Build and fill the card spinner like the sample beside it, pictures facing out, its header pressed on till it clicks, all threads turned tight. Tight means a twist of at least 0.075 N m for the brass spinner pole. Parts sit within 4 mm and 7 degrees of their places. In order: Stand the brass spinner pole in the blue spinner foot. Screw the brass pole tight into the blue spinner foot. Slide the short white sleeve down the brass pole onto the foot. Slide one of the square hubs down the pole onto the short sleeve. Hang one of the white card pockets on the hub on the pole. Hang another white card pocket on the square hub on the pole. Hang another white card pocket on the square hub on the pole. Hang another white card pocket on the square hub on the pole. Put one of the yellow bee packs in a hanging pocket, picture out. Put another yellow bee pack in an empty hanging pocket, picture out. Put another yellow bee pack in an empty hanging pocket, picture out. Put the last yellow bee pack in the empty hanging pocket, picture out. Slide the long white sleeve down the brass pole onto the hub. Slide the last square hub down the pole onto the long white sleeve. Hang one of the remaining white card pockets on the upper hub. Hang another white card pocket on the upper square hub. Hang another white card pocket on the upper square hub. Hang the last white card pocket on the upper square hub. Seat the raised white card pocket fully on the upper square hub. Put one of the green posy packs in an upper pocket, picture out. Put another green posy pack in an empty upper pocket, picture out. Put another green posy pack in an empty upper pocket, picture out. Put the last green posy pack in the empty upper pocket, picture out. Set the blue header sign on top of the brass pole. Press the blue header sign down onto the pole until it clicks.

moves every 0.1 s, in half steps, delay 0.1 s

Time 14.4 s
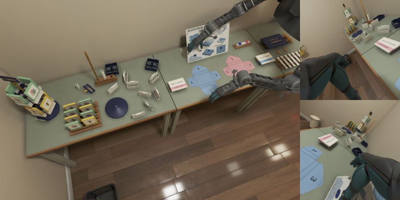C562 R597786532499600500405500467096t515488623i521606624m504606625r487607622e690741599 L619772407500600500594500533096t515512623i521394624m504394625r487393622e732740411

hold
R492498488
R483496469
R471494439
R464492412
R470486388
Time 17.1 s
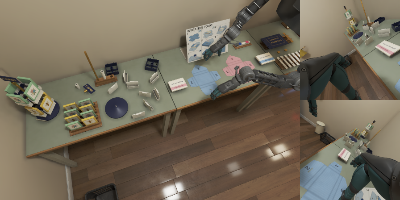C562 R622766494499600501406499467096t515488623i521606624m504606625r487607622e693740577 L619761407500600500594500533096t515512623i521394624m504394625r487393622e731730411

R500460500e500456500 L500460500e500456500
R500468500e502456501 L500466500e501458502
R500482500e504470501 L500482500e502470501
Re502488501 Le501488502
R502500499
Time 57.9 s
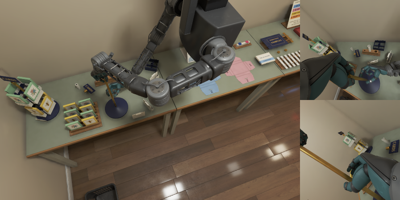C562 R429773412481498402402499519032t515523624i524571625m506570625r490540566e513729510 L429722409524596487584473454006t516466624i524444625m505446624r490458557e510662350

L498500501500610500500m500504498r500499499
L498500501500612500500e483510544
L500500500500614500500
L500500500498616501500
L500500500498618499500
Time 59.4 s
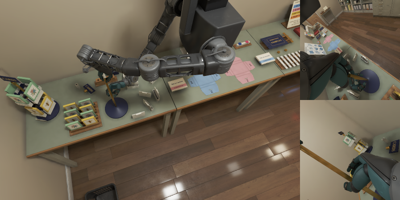C562 R429773412481498402402499519032t515523624i524571625m506570625r490540566e513729510 L429722410472596498404472491004t515463624i524442626m505446625r490457556e501661383

L500500500500500500500
hold
Lt498488495i497514494
hold
L500500500500500500500
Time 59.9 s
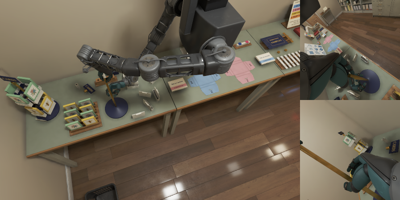C562 R429773412481498402402499519032t515523624i524571625m506570625r490540566e513729510 L430722410472596498404472492004t515464624i525443626m505446624r490457556e501661383

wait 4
Lt499493498i498506498m500501500
Lt500499500i500501500m500501500
Lt500502500i500498500m500498500
Lt500504500i500496500m500496500
Lt500508500i500492499m500489500r500501502
Lt500506500i499492499m501488500r500501505
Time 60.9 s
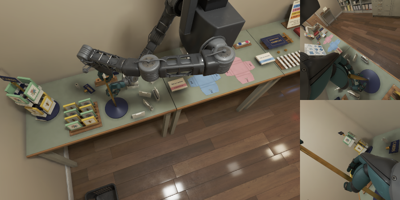C562 R429773412481498402402499519032t515523624i524571625m506570625r490540566e513729510 L430722410472596498404472492011t514467624i525439626m505443624r490457556e501661383

Li499495500m501491501r500501506
Li499499501m501497501r500501506
L500500500498484501500m500501501r500501505
L499500502499456502500r500501504
L499500502501426502500m500501500
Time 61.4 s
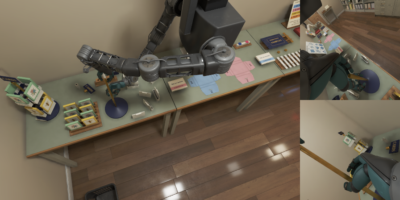C562 R429773412481498402402499519032t515523624i524571625m506570625r490540566e513729510 L430722410472596495405472485023t515472624i524433626m506434626r490459564e501661383

L497502503500400500500
L497502503500386500500e505512449
L495500504500380500500
L494498500502380499500e515506425
L494500500502380499500
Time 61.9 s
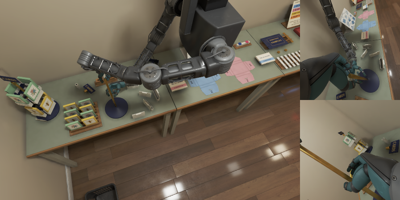C562 R429773412481498402402499519032t515523624i524571625m506570625r490540566e513729510 L429722410486596475454471416023t514472624i524434626m506434625r490460566e502664372

L495502497500380500500
L497502497500382500500e523498432
L497500497502386501500
L497498497502388501500
L497500497502390499500e513480465
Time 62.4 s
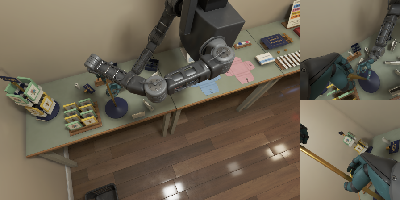C562 R429773412481498402402499519032t515523624i524571625m506570625r490540566e514730510 L429722409514596476548472417023t514472624i524434626m506434625r490460566e508664355

L497500497500390500500
L499500496500390500500e505496488
L501500496500388500500
L501502498502386499500
L499498498501382502500
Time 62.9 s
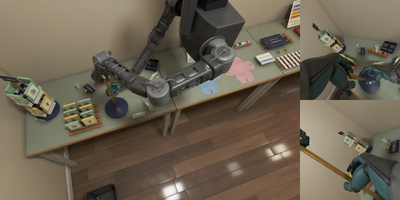C562 R429773412481498402402499519032t515523624i524571625m506570625r490540566e513729510 L429722409528596498596472493023t514472624i524434626m506434625r490460566e510662350

L501500498500382500500
L503500497500394500500e486494531
L503500497500414500500
L501498498500446500500
L500500500500478500500
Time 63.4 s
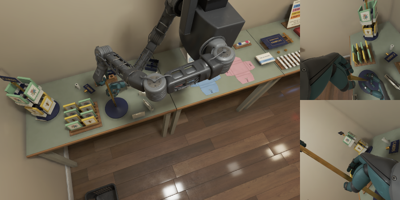C562 R429773412481498402402499519032t515523624i524571625m506570625r490540566e514730510 L429722409518596521566472569023t514472624i524434626m506434625r490460566e507661356

hold
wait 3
L501500502
hold
hold
L502500499
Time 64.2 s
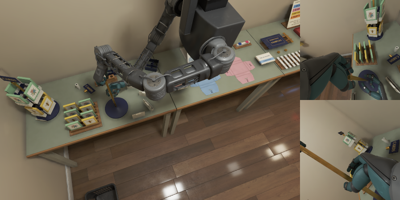C562 R429773412481498402402499519032t515523624i524571625m506570625r490540566e514730510 L429722409517596522563472572023t514472624i524434626m506434625r490460566e506661357

hold
hold
Lt501497501i500507500m500505500
hold
Lt500496500i500507499m500506499
Lt500494500i500507500m500506500
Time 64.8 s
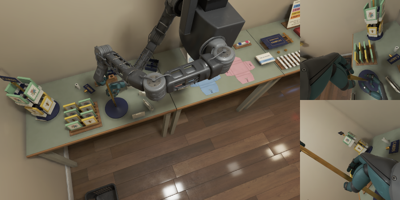C562 R429773412481498402402499519032t515523624i524571625m506570625r490540566e514730510 L430722409517596522563472572017t515471625i524439626m506438626r490460566e507661357

Li500506500m500505500
Lt500495500m500505500
Lt500496499i499504499m500502499
Lt501489496i498506497m500504497r500500498
Lt502483494i498509496m499507496r500500497
Lt502482493i498509496m499508495r500500497
